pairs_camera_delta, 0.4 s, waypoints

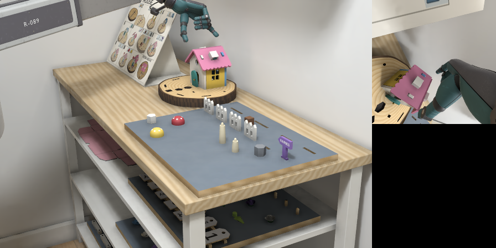R 49 -283 1633, 31 92 -25, 89 -18 42, 65, tips 14 -10 122, 15 103 119, 6 37 88, -8 32 78, -18 32 70. Base. Camera 505, -3 -93 -36

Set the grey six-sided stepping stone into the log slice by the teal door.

position x=+5 y=+8 z=-32 rotation rx=+1.7 ry=+1.0 rz=+0.0 grip=-14 thumb thumb_x=+0 thumb_y=+11 thumb_z=+0 index index_x=+0 index_y=-9 index_z=+3 middle middle_x=+0 middle_y=-1 middle_z=-1 ring ring_x=+0 ring_y=+0 ring_z=+0 little little_x=+0 little_y=+0 little_z=+0 | base forward=+0 left=+0 turn_left=+0.0
